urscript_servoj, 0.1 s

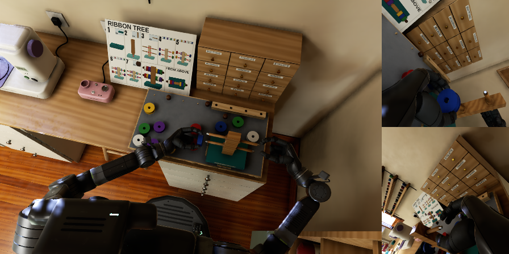R joints -1 27 34 97 107 -79 23, 395 -339 214, 7 100 -2, 99 -8 -7, 28, tips 15 25 125, 24 69 126, 7 68 125, -10 40 66, -21 39 59. L joints 21 24 -57 98 31 -1 101, 412 -100 130, -2 -99 12, -98 5 20, 42, tips 15 -18 124, 24 -74 125, 6 -75 125, -10 -43 56, -22 -42 50. Torso joints 319. Base. Camera 77 -132 1059, 38 7 -92, 18 -98 0
servoj([-0.0173, 0.4637, 0.5956, 1.6893, 1.8673, -1.3727, 0.3934]) # right
rq_move(180) # right
set_thumb([0.015, 0.025, 0.125]) # right
set_index([0.024, 0.069, 0.126]) # right
set_middle([0.007, 0.068, 0.125]) # right
set_ring([-0.010, 0.040, 0.066]) # right
set_little([-0.021, 0.039, 0.059]) # right
servoj([0.3682, 0.4146, -1.0011, 1.7154, 0.5474, -0.0143, 1.7691]) # left
rq_move(144) # left
set_thumb([0.015, -0.018, 0.124]) # left
set_index([0.024, -0.074, 0.125]) # left
set_middle([0.006, -0.075, 0.125]) # left
set_ring([-0.010, -0.043, 0.056]) # left
set_little([-0.022, -0.042, 0.050]) # left
set_torso([0.319])
set_base([0.000, 0.000, 0.0000])

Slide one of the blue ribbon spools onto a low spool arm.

rq_move(181) # right
set_thumb([0.015, 0.026, 0.125]) # right
set_index([0.024, 0.068, 0.126]) # right
set_middle([0.007, 0.069, 0.126]) # right
servoj([0.3679, 0.3953, -0.9995, 1.7039, 0.5428, -0.0203, 1.7631]) # left
rq_move(184) # left
set_thumb([0.017, -0.047, 0.117]) # left
set_index([0.022, -0.059, 0.122]) # left
set_middle([0.006, -0.060, 0.121]) # left
set_little([-0.021, -0.041, 0.051]) # left
set_base([0.000, 0.000, 0.0005])
